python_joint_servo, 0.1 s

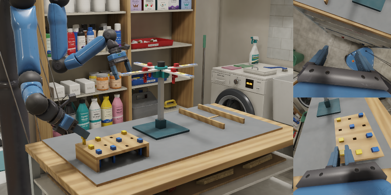R joints 62 13 82 50 -106 83, 409 -483 112, 54 54 -65, 71 -70 0, 19. L joints 4 -8 135 11 -105 143, 422 196 197, 36 -16 -92, -60 -80 -9, 84. Torso joints 824. Base. Camera 843 -1802 612, -14 96 -26, 99 15 0
right.servo_j([1.078, 0.235, 1.427, 0.864, -1.854, 1.445])
right.gripper.move(0.019)
left.servo_j([0.064, -0.144, 2.348, 0.192, -1.839, 2.502])
left.gripper.move(0.084)
torso.move(0.824)
base.move(0.000, 0.000, 0.000)

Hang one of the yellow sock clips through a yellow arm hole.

right.servo_j([1.078, 0.241, 1.524, 0.892, -1.921, 1.528])
right.gripper.move(0.009)
